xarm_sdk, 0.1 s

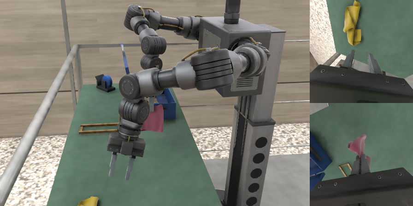R 402 28 188, 0 0 -100, 18 98 0, 3. L 581 474 183, 28 26 -93, -96 11 -26, 40. Base. Camera 615 1271 786, -16 -90 -41, -98 18 0
right.set_servo_cartesian([402.0, 28.4, 187.9, 179.9, 0.1, 169.9])
right.set_gripper_position(27)
left.set_servo_cartesian([580.6, 474.2, 183.3, -164.3, 16.0, -91.9])
left.set_gripper_position(307)
base.move(0.0, 0.0, 0.0)

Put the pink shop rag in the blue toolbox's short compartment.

right.set_servo_cartesian([405.1, 5.8, 201.3, 179.9, 0.1, 160.4])
right.set_gripper_position(0)
left.set_servo_cartesian([580.7, 474.0, 183.5, -164.3, 16.0, -91.9])
base.move(0.1, 0.0, 0.0)
